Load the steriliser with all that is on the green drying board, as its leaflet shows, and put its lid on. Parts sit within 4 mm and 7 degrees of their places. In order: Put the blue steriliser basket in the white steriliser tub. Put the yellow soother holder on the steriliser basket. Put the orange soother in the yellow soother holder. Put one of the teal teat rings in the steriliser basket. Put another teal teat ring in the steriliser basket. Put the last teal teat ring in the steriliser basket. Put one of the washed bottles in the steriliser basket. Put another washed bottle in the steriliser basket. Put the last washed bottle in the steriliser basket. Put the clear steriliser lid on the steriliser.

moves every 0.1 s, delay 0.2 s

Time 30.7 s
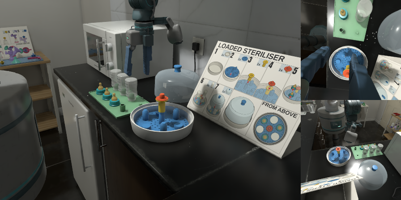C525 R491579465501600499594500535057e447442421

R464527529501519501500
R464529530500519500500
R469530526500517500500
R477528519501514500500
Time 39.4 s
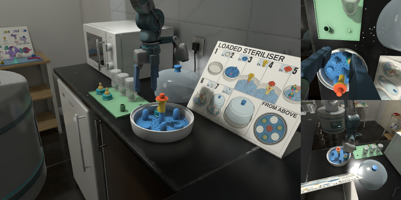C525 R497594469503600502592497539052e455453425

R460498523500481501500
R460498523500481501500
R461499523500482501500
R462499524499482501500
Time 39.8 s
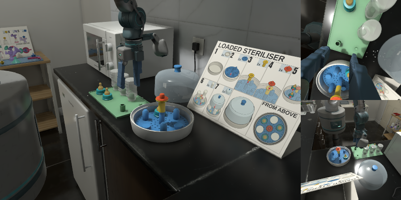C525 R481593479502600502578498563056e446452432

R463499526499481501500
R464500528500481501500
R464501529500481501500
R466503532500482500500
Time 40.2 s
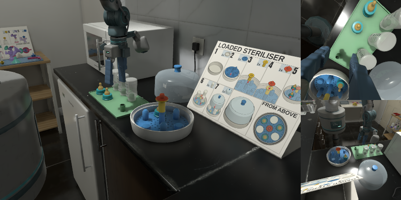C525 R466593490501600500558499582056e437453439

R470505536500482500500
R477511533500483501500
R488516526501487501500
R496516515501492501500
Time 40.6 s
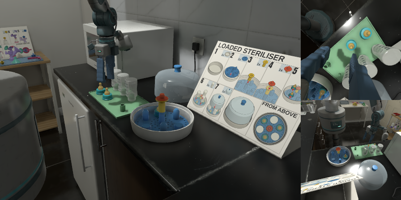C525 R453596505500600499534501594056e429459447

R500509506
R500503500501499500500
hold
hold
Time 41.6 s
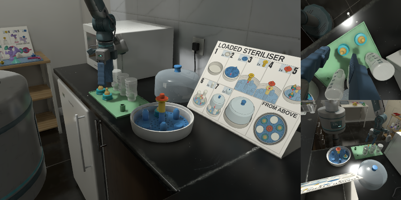C525 R452602509500600500527500596056e429465450

hold
hold
R499509498
R498521497
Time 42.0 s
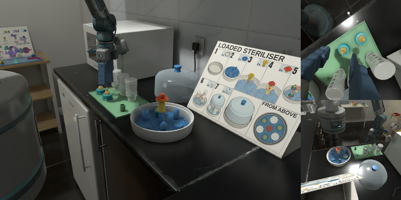C525 R453602509500600500527500596056e430464450

R498530496
R499530497
R499523496
R499513495
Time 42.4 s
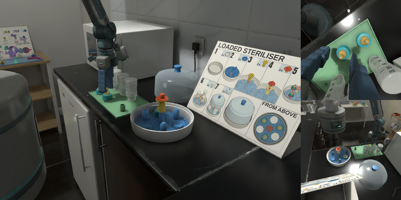C525 R452613508500600500527500596056e431472453

R499505496
R500502497
hold
hold
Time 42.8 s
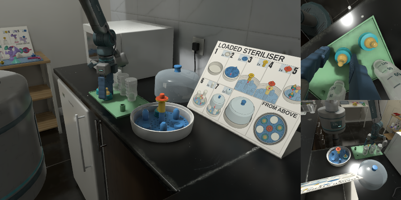C525 R452617507500600500527500596056e431475454

hold
R500499499500500500477
hold
hold
hold
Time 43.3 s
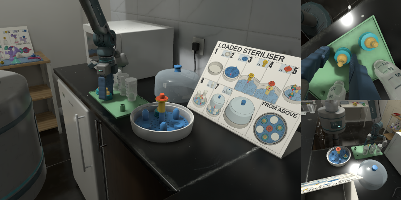C525 R452617507500600500527500596048e431475454

hold
hold
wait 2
R500488498
R502477495500498500500
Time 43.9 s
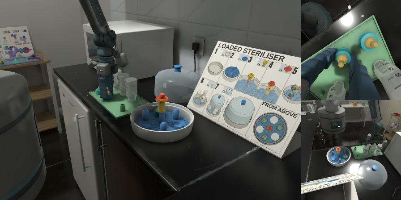C525 R452617507500600500527500596041e431475454

R509473483500494500500
R517478469500490500500
R524484459500486500500
R527488454500484500500
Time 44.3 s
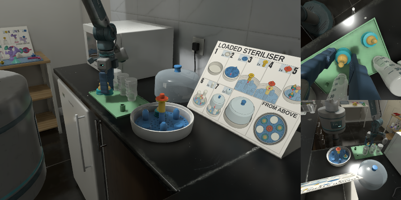C525 R455608501500600500519500598041e433466449

R527491451499484500500
R527493451499484500500
R527494451499483500500
R528494451499483500500
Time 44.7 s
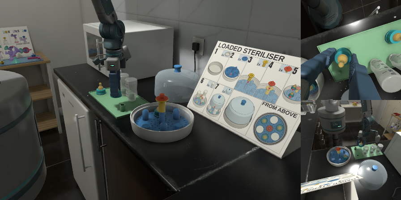C525 R466605482500600501496499600041e441457440

R528494451499483500500
R528494451499483500500
R528494451500483500500
R528493452500484500500
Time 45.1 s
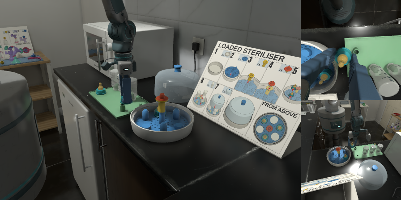C525 R478603462500600500471500596041e451452429

R527495452499484500500
R525497455499485499500
R519503465499489499500
R512508477499493500500
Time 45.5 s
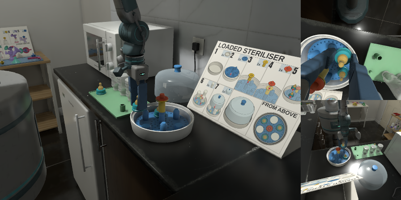C525 R490601442500600501450499586041e459449417

R506509489499496500500
R502505497
hold
hold
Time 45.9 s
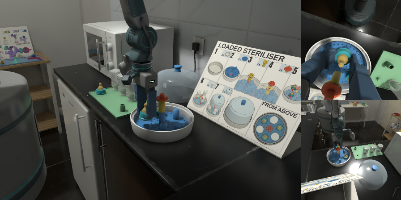C525 R493604436500600500444500583041e464452414

R498499500
hold
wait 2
R498499500
hold
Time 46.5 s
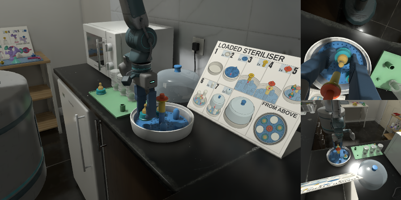C525 R493605436500600500444500583041e463452414

R498499500
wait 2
R499507499
R499516497
R499520498
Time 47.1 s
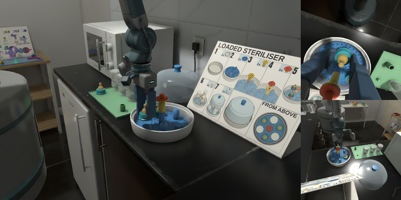C525 R493606436500600500444500583041e464453415

R500517499
R499512500
R499508499
R499503500
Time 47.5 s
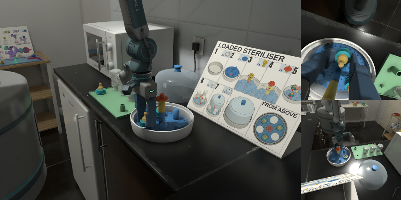C525 R493613436500600500444500583041e467459417

hold
hold
R499500499500500500511
hold
hold
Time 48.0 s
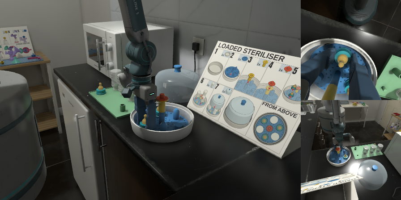C525 R493614436500600500444500583041e468460417

hold
hold
hold
R498491500
R498479501
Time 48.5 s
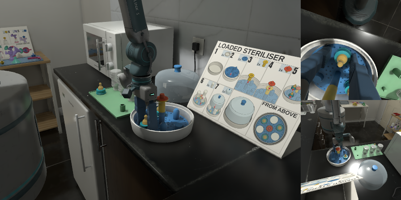C525 R493615435500600500444500583052e468460417

R494468503
R488462506
R478464512500498500500
R466471521500495500500
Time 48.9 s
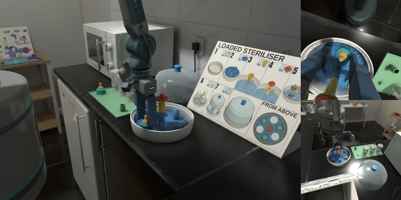C525 R492606436500600500444500583052e462451415

R458480530500491500500
R456486536500488500500
R458491539500486501505
R460495542500485501500
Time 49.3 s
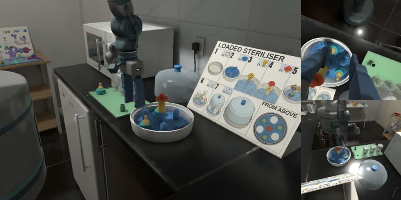C525 R478595446501600500437500577052e449442420

R462497544500485501500
R464499545500485500500
R466500547501484500500
R468502548501484501500
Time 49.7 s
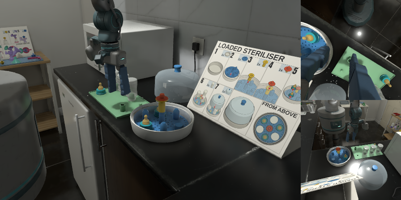C525 R462593464500600499422501563057e437443430

R470503548501484501500
R472503549501484501500
R473503550501484501500
R474503551501485501500
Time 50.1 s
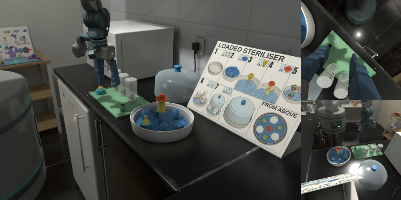C525 R449594485501600500410501543057e427449440

R475504551501486500500
R476505550501486500500
R480508543501488500500
R486511532501491501500
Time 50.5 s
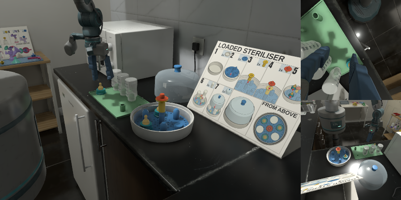C525 R438596506501600499403501523057e420459450

R493511518501494501500
R498507507
R500503500
hold
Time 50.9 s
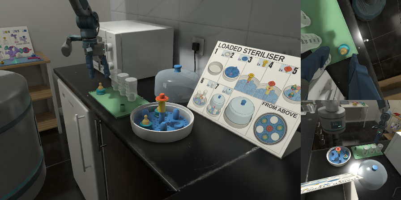C525 R433601519500600499401500510057e418467455

hold
hold
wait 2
R501498498
R501498497
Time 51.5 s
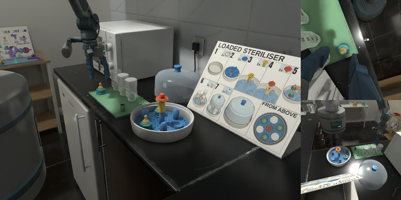C525 R433602519500600500401500511057e418467455

hold
hold
hold
R501509498
R501520497
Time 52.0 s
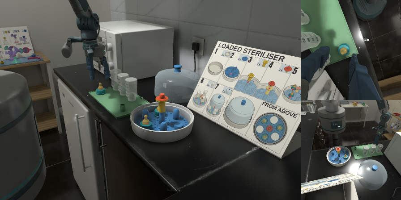C525 R433602518500600500401500511057e418467455

R502529496
R502530497
R502523498
R503513498
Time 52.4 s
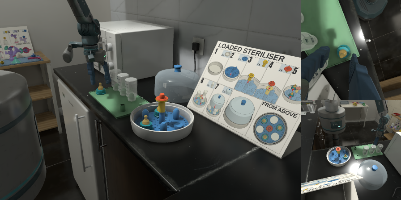C525 R434611518500600500401500511057e419474458

R502505498
R501502498
hold
R500500499500500500476
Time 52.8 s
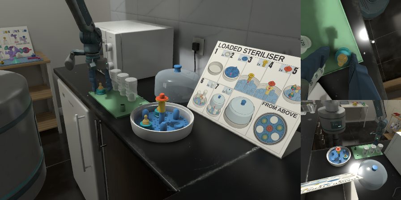C525 R434616518500600500401500511057e420478459

R500500499
hold
hold
hold
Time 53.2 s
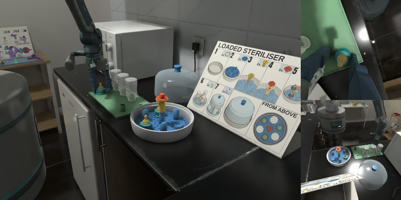C525 R434617518500600500401500511049e420478459

hold
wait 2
R500487498
R501474497500498500500
R507460491500494500500
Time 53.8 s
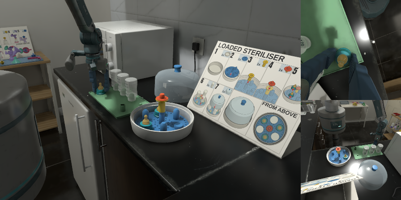C525 R435616518500600500401500511041e420477459

R514455483500491500500
R522455476500489500500
R528460470499488500500
R531466467499488500500
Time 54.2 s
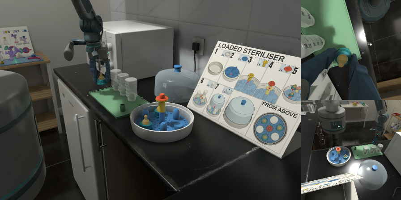C525 R440599512500600501400500499041e422462451

R533470465499488500500
R535473464499487500500
R536475462499487500500
R536478462499487499500
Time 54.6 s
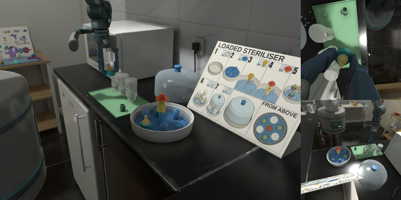C525 R453586498500600501402500481041e429449440

R536480461499487499500
R537483461499486500500
R538485460499486500500
R539487460499486500500
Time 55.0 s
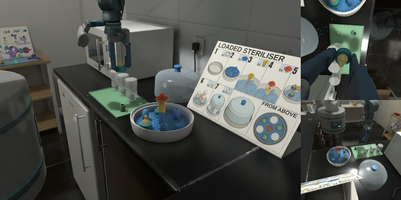C525 R468578483500600501408500462041e436441429

R539489460500487499500
R538492459500487499500
R538493459500487499500
R538496460499487499500
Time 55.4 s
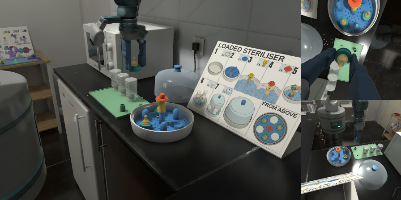C525 R484574466500600501417500444041e443437418

R538499460499487499500
R538503460499487500500
R538506460499487500500
R537511461499487499500
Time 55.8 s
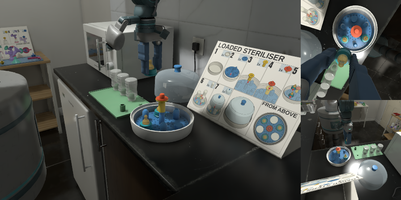C525 R500574450499600501429500429041e452437410

R536515462500487499500
R533523465500488499500
R530530469500488499500
R521540477499489499500
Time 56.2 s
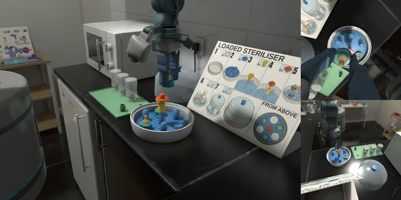C525 R516580434499600501444500417041e463443403

R513546486499490499500
R505543494
R500534498500498499500
R498520500
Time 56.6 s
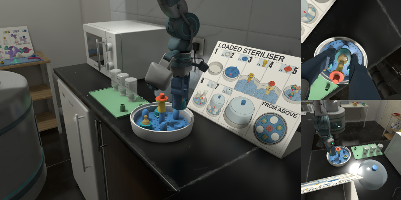C525 R523598427499600500456499410041e473456402

R498509500
hold
R498500500
hold
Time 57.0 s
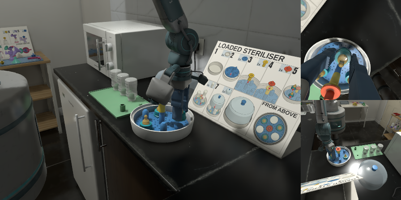C525 R523604427500600500456500410041e476460403

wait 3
R498498501
R497498502
hold
R498499500
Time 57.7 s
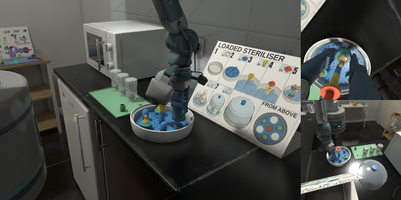C525 R523604427500600500456500410041e475460404

hold
hold
R499507500
R500516501
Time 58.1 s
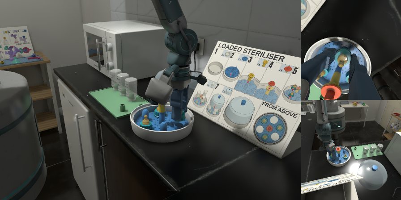C525 R522605427499600500456500410041e475460404

R499520501
R499517500
R499512500
R499508500
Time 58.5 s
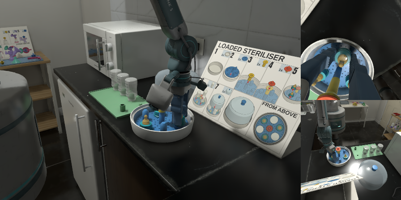C525 R523611427499600500456499410041e478466405

R498503500
hold
hold
R499499500
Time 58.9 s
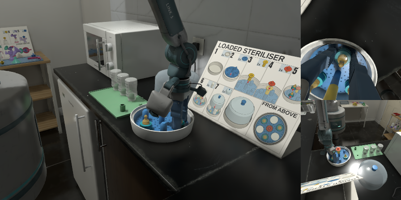C525 R523614427500600500456500410041e479467406

hold
hold
hold
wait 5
R499499500500500500511
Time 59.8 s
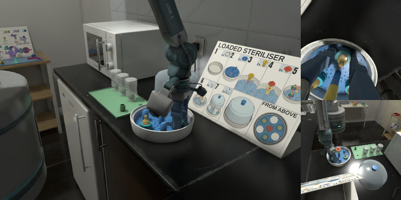C525 R523614427500600500456500410041e479467405

hold
hold
R498498500
R498492499
R497482498
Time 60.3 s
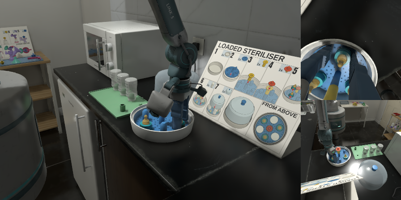C525 R523614427499600500456500410052e479468405

R497468498500500499500
R497455499
R494448505
R489448513
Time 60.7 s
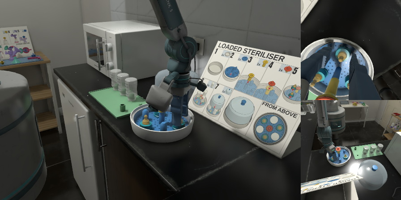C525 R522605427500600500456500410052e474458403

R482454523
R476461531
R472469536
R470475539
